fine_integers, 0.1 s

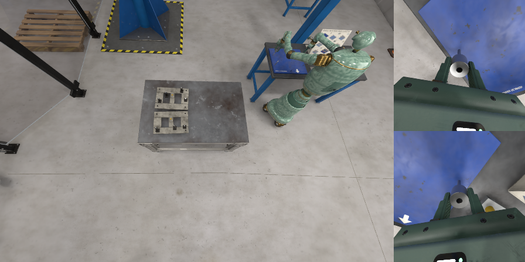R 598 -39 825, 0 -1 -100, 71 -71 0, 36. L 601 372 827, 0 0 -100, -71 -71 0, 36. Base. Camera -982 1581 2161, 30 -6 -95, -2 -100 5
59757,-3918,82502,28987,11970,-5,3565,60134,37181,82656,29031,-12002,25,3565,0,0,0

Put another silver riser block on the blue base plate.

59700,-3922,82520,28981,11978,-16,45,60070,37239,82594,29036,-11994,19,17,-4,12,1
